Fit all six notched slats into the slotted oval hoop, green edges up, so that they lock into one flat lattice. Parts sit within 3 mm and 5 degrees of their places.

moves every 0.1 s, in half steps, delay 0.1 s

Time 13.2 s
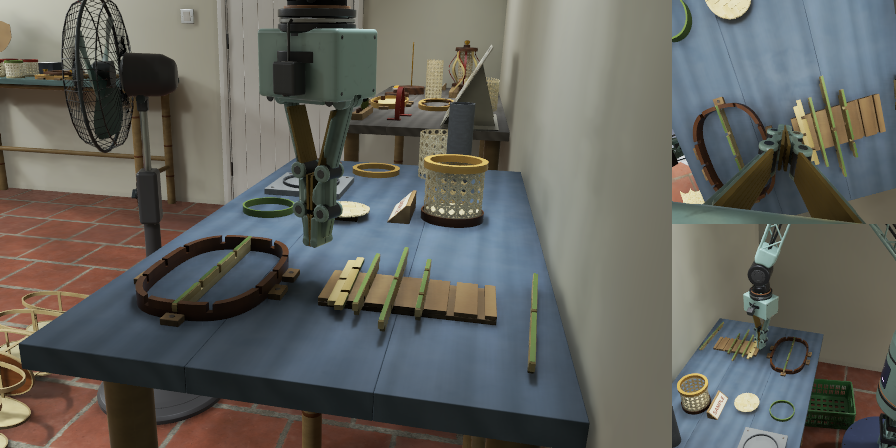C517 R495560436501600500576499434000e443369445

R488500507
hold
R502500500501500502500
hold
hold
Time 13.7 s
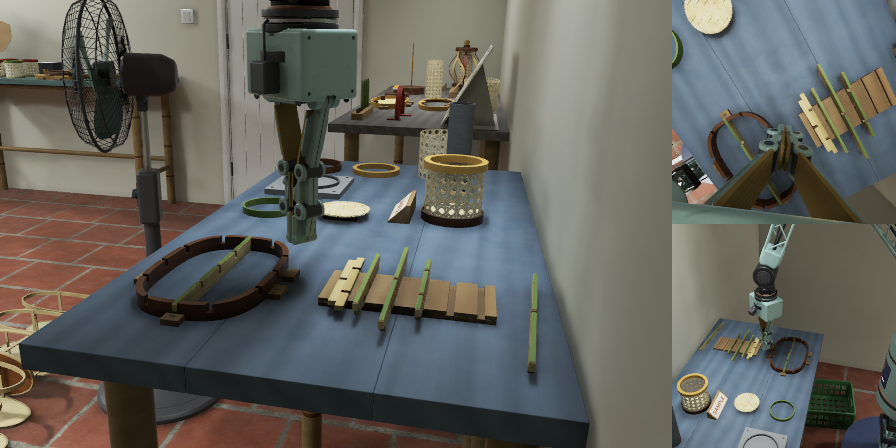C517 R491560438500600500562500421000e442368446

hold
R510500492500490500518
R523500483500478500500
R540500473500464500500
R550500465500452500500
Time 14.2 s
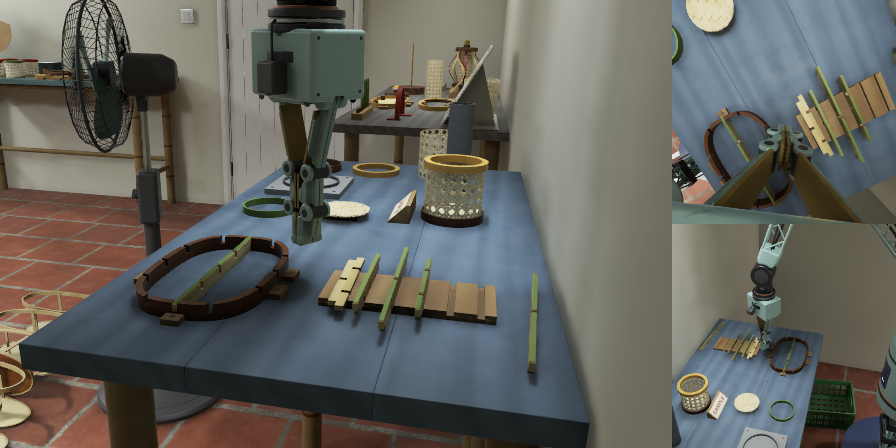C517 R493560436500600500567500426000e443368445

R556500461500446500500
R558500459498446500500
R555502463499450498500
R548506467499456498500
R531510475499470498500
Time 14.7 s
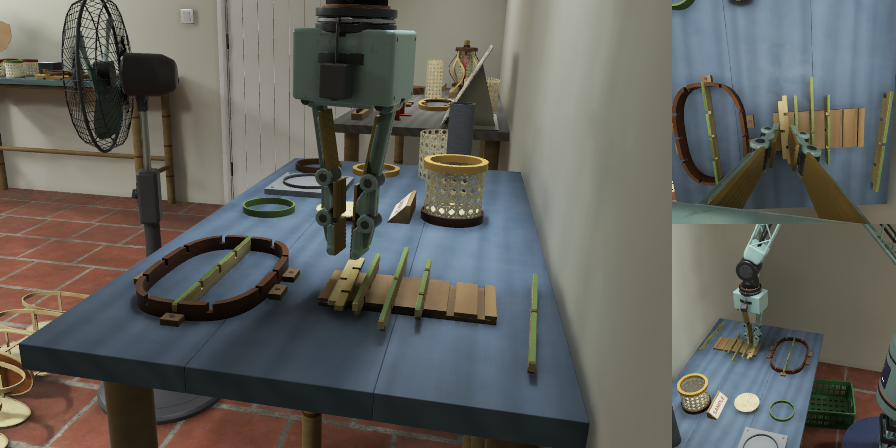C517 R508560426499600501594501466018e449375438

R518510488499482498500
R507510496
R502508499
hold
hold
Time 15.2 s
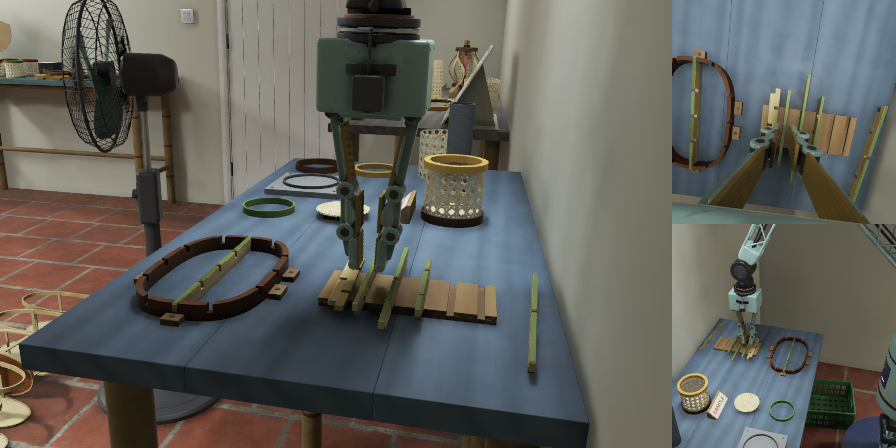C517 R511562423499600500597501477018e451377437

R500500500
hold
hold
R500506502
R500514502
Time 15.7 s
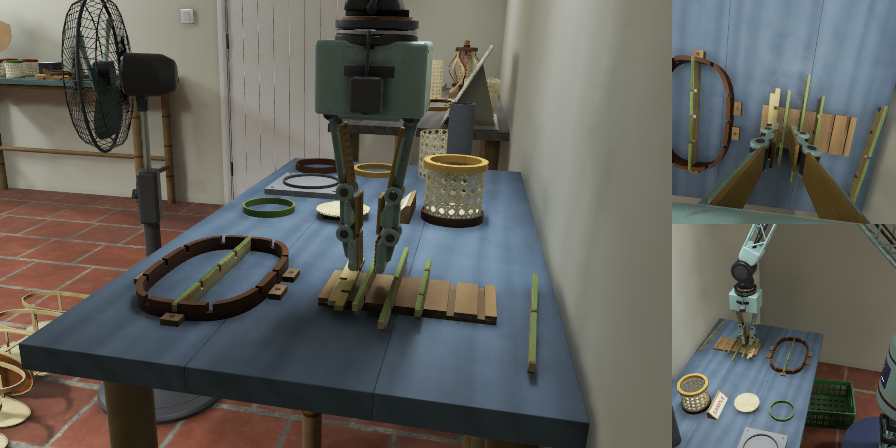C517 R511563424500600500597500477018e451378437

R500520500
R500520500
R500516500
R500510500
R500504500
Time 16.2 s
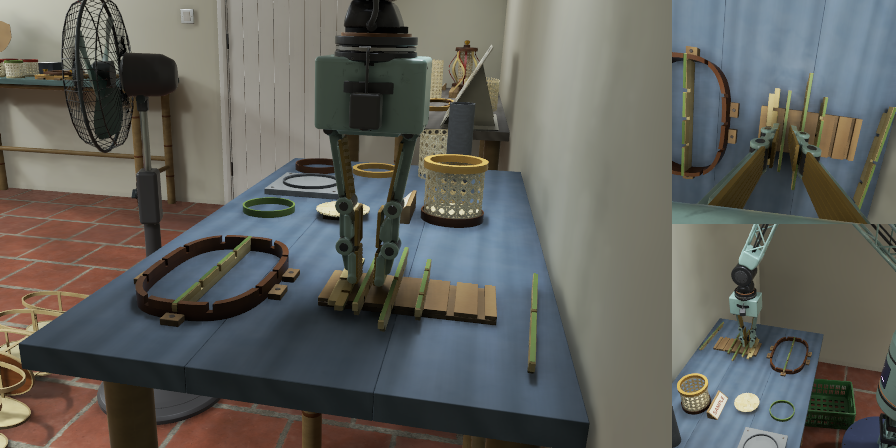C517 R511567424500600500597500477018e453380437

hold
R500500500500500500482
R500500500
hold
hold
hold
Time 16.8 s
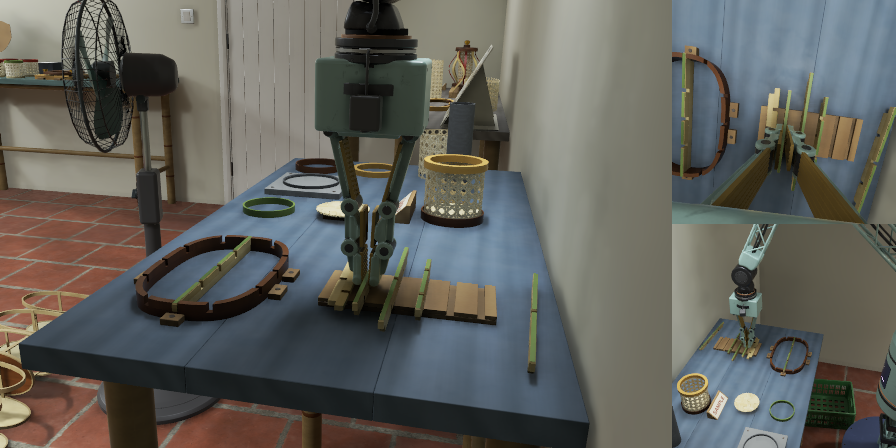C517 R511567424500600500597500477005e454380437

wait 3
R500490500
R500476500
R507464498
R520462495
R553468487
